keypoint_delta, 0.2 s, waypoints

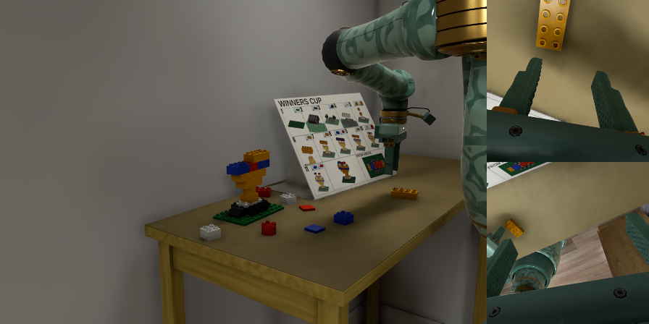R 535 -54 1380, 0 100 0, 81 0 58, 110. L 385 250 1141, -1 100 -1, -51 -1 -86, 51. Base. Camera 1134, 0 19 98, 100 2 0

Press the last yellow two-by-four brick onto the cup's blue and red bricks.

R500500500 L525515505503500502502498502
